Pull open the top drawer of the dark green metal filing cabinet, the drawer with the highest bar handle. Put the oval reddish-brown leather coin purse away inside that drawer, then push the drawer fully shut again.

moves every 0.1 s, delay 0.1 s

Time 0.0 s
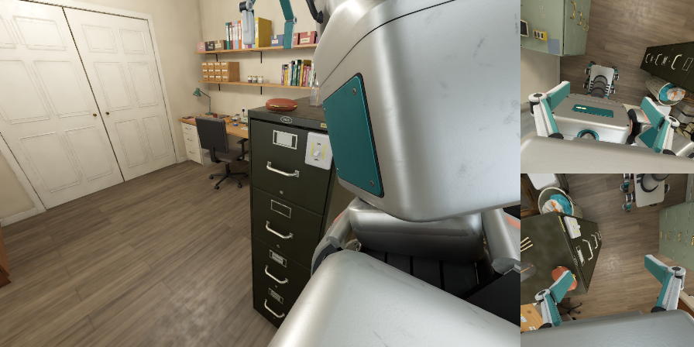C527 R505489392500600500438500422144e520469323 L444489279500600500562500578144e431469209

hold
R504500503501501498500
R510501506501502495500
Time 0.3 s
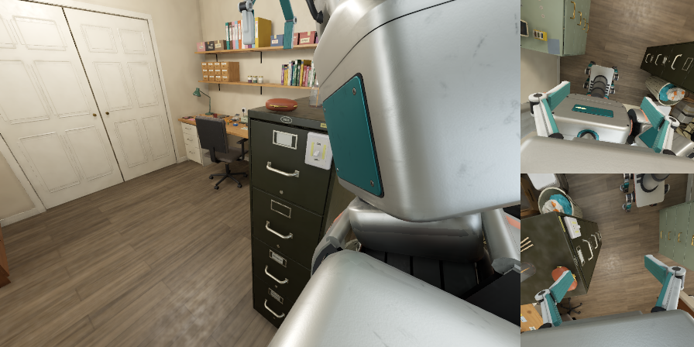C527 R505489392500600500438500422144e520469323 L444489279500600500562500578144e431469209

R521503514503505488500
R534504522504508480500
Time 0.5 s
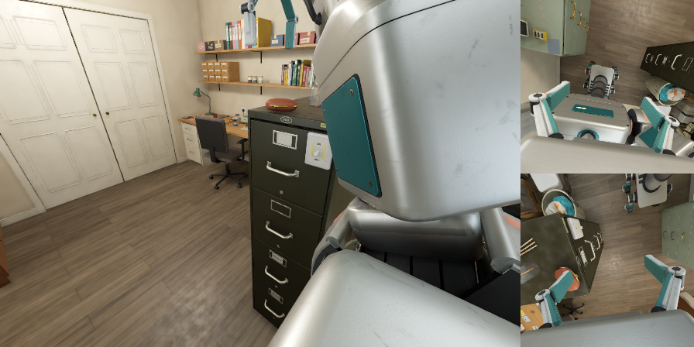C527 R507489393503600501437503422144e520470324 L444489279500600500562500578144e431469210

R545504528505510473500e489515520
R551500529506511468500
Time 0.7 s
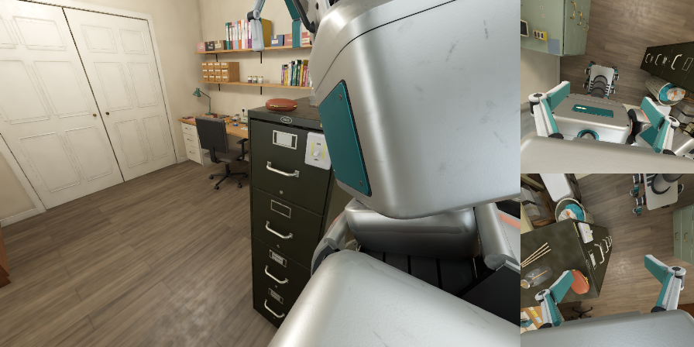C527 R513490397515599503434512426144e518471326 L444489279500600500562500578144e431469210

R553496526505512465500
R552492521504512463500
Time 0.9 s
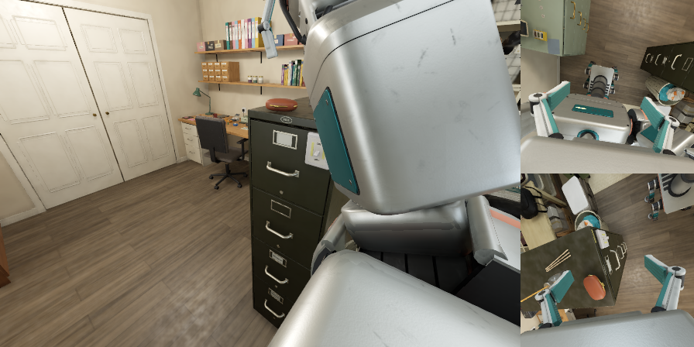C527 R522490402533594505433527431144e516474329 L444489279500600500562500578144e431469209

R547489516501512463500
R542488512499512463500
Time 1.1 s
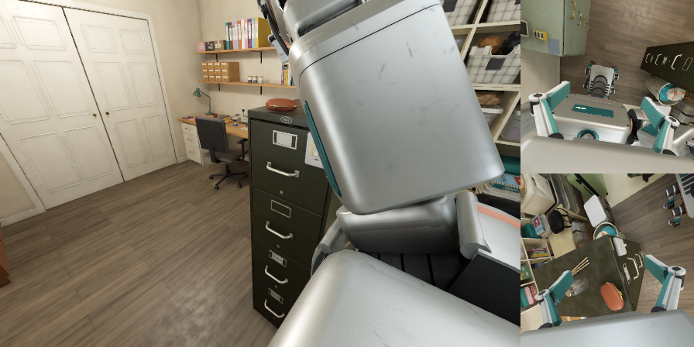C527 R530489405552585503435542436144e513477333 L444489279500600500562500578144e431469210

R537487508496513463500
R531486504494513463500
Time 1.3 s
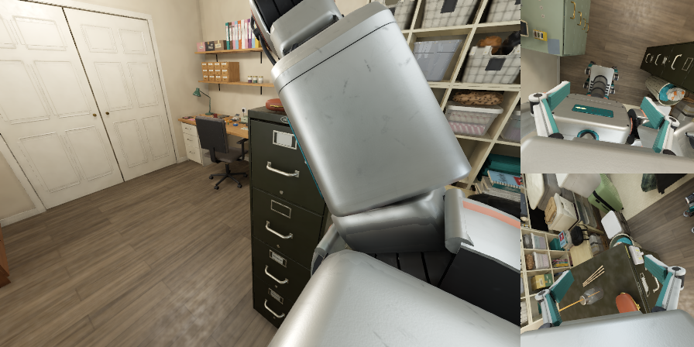C527 R538487407568573498441554440144e510482337 L444489279500600500562500578144e431469209

R524486499492514464500
R518487495490515465500
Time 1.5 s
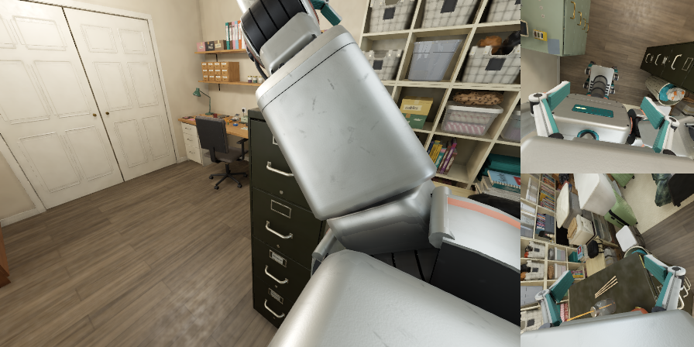C527 R543485408582557490449564443144e507487342 L444489279500600500562500578144e431469209

R512488491488516467500
R507489489487517468490
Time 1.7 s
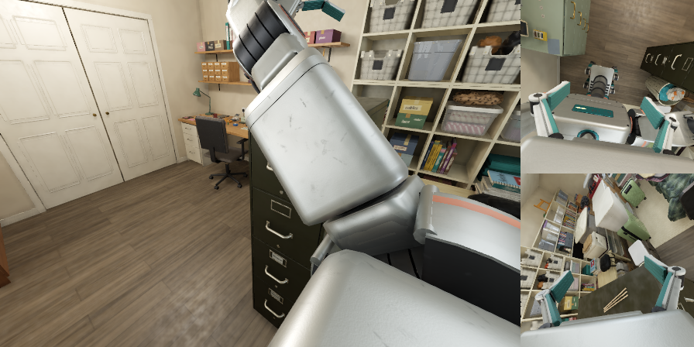C527 R546482407590539480457570443144e503493345 L444489279500600500562500578144e431469209

R501489486486519469500
R496489483485520470480e480545518
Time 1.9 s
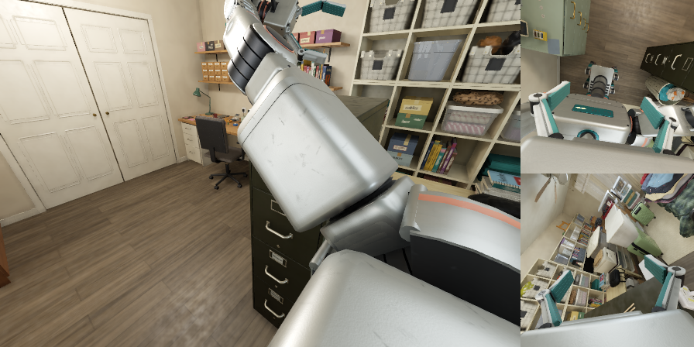C527 R547481405593520469464573441139e500499348 L444489279500600500562500578144e431469209

R490489480485522471500e481549518
R484488478486524472490e484552517
